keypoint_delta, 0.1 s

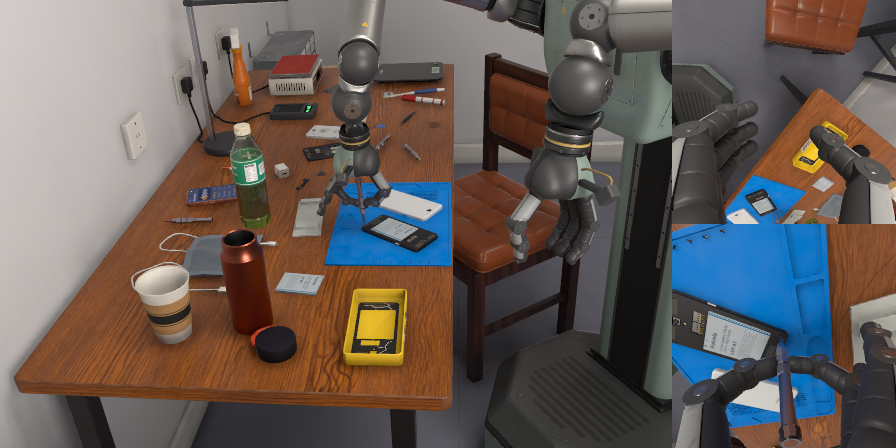R -4 707 1308, 2 100 9, -96 0 28, 5, tips 0 -13 129, 23 81 144, 0 10 131, -23 81 144. L 245 553 862, -16 98 -8, -90 -18 -40, 52, tips 0 36 145, 23 -34 146, 0 -34 146, -23 -34 146. Base. Camera 770, -4 49 87, 100 8 0

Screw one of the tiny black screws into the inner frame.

R500500500496499501505499498t500521484i500501500m500467467r500501500 L500500500504501502496499498t500500500i500500500m500500500r500500500 B500500500
